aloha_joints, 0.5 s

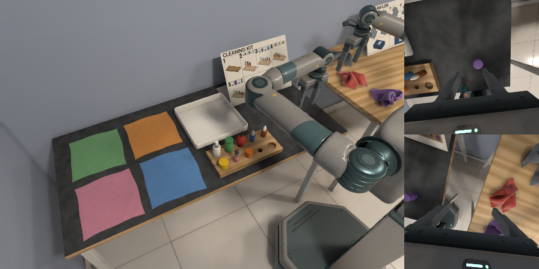R joints 91 67 -73 106 -85 107 -140, 539 -439 1000, 0 0 -100, 0 -100 0, 128. L joints 93 6 -84 103 -86 96 -92, 491 -86 940, -1 1 -100, -16 -99 -1, 68. Torso joints 631. Base. Camera -34 849 1810, 56 -35 -75, -56 -83 -4
[1.616, 0.102, -1.473, 1.796, -1.501, 1.668, -1.601, 0.53, 1.584, 1.161, -1.267, 1.851, -1.477, 1.872, -2.437, 1.00, 0.631, 0.000, 0.000, 0.000]

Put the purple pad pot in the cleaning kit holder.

[1.531, 0.044, -1.548, 1.746, -1.607, 1.601, -1.599, 0.53, 1.584, 1.161, -1.267, 1.851, -1.477, 1.872, -2.436, 1.00, 0.631, 0.000, 0.000, 0.000]
